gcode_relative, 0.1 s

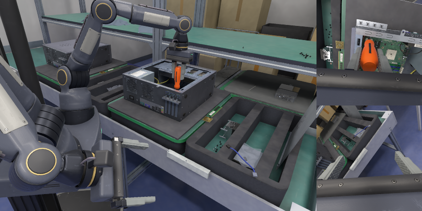R 351 -385 307, 83 32 -47, 5 -87 -50, 110. L 535 154 325, -3 -7 -100, -76 64 -2, 32. Camera 334 -728 672, 11 87 -49, 99 -12 2

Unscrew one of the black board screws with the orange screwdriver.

T2 G91 G1 X-0.5 Y0.4 Z0.0 A0.6 B0.6 C11.8 S0.0
